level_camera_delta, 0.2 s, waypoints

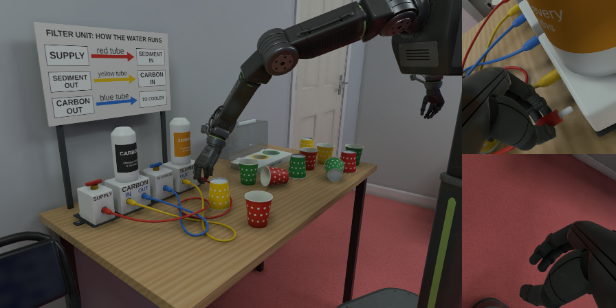R 840 213 1407, -39 91 -17, 83 42 37, 24, tips 13 21 105, 20 58 105, 5 58 105, -8 34 56, -18 32 50. L -89 372 1021, -2 97 23, 55 -18 81, 9, tips 13 -27 105, 19 -49 106, 6 -49 105, -8 -36 47, -18 -35 43. Base. Camera 418, 0 27 96, 100 -1 0

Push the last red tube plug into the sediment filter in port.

R500500500500500500499t500499499m500500500l500500500 L494500507499499499491t503483494i498512496m499507497r500501500l500500500 B500500500
